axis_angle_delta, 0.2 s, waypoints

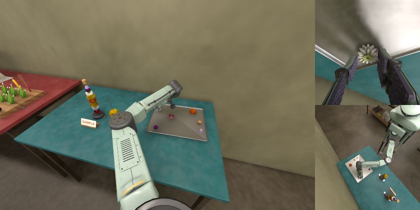R 909 90 33, 29 40 -87, -81 59 0, 36. Base. Head 8 39. Camera 241 11 599, 77 10 -63, 13 -99 0

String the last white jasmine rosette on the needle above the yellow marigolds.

position: -0.7 0.7 4.0; rotation: 0.00 -0.10 -0.99 0.8; gripper: 3.6
head: 0.1 0.0
